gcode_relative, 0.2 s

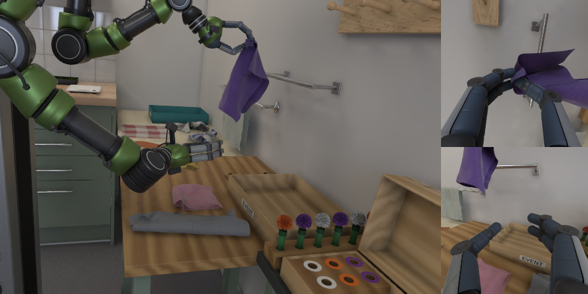R 408 -51 196, 91 39 12, 37 -91 17, 44, tips 0 -31 145, 12 30 147, -12 30 147. L 537 137 476, 98 -15 -11, -11 0 -99, 0, tips 0 5 143, 12 -7 145, -12 -7 145. Camera 199 -919 455, 25 93 -28, 97 -23 10

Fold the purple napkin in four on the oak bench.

T1 G91 G1 X0.0 Y0.0 Z0.0 A0.0 B0.0 C0.0 S44.1
T2 G91 G1 X-10.3 Y15.0 Z-10.6 A-0.6 B1.8 C-1.1 S0.3
